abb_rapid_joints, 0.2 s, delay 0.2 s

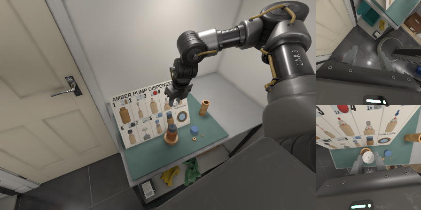R joints 110 49 -116 120 -70 -3 -25, 487 -329 263, 17 0 -99, 6 -100 1, 33. L joints 122 67 -123 124 -53 13 -98, 456 327 315, 19 -42 -89, -92 -40 0, 62. Torso joints 842. Base. Head -29 47. Camera 120 -37 738, 60 -33 -73, -48 -88 0
T_ROB_R: MoveAbsJ [109.8,48.8,-116.3,120.0,-70.4,-3.2,-24.6], vmax, fine, tool0;
T_ROB_R: g_MoveTo 33.0;
T_ROB_L: MoveAbsJ [121.8,67.5,-123.5,123.5,-52.9,12.8,-98.3], vmax, fine, tool0;
T_ROB_L: g_MoveTo 61.8;
Set_torso [842.1];
Set_base [0.0,0.0,0.0];
Set_head [-28.6,47.0];

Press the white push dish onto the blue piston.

T_ROB_R: MoveAbsJ [101.8,44.8,-118.9,128.6,-68.3,-15.5,-3.6], vmax, fine, tool0;
T_ROB_R: g_MoveTo 22.6;
T_ROB_L: MoveAbsJ [122.2,67.5,-123.3,123.5,-53.2,13.2,-98.1], vmax, fine, tool0;
Set_torso [839.3];
